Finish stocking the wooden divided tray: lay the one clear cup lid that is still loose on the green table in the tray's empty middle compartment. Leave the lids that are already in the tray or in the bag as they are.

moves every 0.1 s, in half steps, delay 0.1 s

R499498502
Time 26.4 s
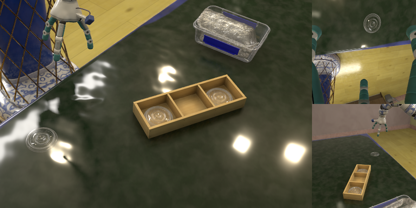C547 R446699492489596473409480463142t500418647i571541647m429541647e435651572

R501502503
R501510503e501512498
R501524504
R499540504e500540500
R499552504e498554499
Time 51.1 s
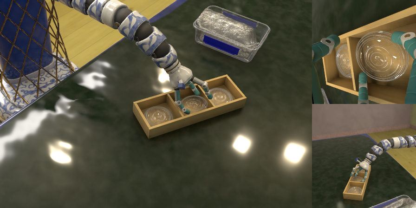C547 R560765505564571471435571529097t500447647i552527647m449527647e462709567

hold
hold
Rm507499500
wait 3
R499498502t500499500i494500500m506500500
R502496501t500495500i498502500m501502500
R504496501t500490500i502504500m497505500
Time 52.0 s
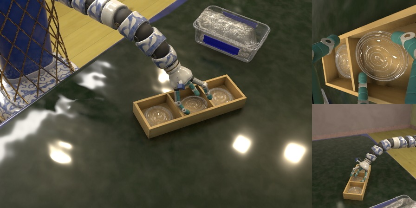C547 R560765505564571471435570529097t500447647i552527647m449526647e462709567

R504494499t500490500i503505500m496505500
R504494499i504504500m495505500
R503492499i502502500
R502488501m499501500
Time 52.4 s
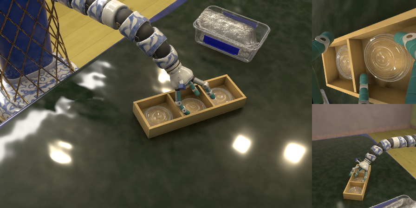C547 R561765505564571471435571529110t500437647i554531647m445531647e462708565

R499478502
R497464503
R496446505t500494500i505503500m495503500
R492426506t500489500i510505500m491505500
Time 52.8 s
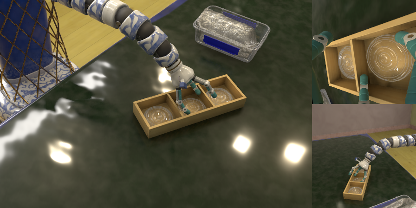C547 R561762504564571471435571529112t500436647i555532647m444532647e462706565

R489410507
R485412508m495503499e494426511
R482430511e495454515
R480440510e496496524
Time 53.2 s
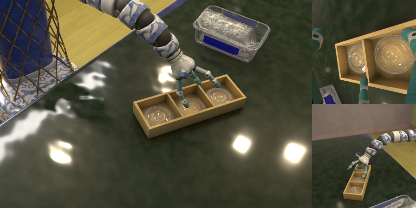C547 R560750505565571471436571529133t500425647i565537647m436537647e462694566

R479444512e498520527
R474446515e495524528
R465438516
R456440519
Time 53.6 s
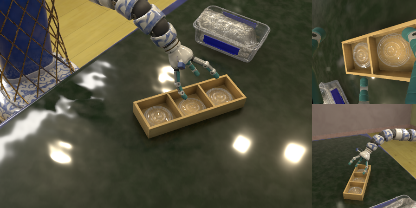C547 R557741506565571471436571529134t500425647i565537647m435538646e461694571

R458446520
R467456517
hold
R490488505
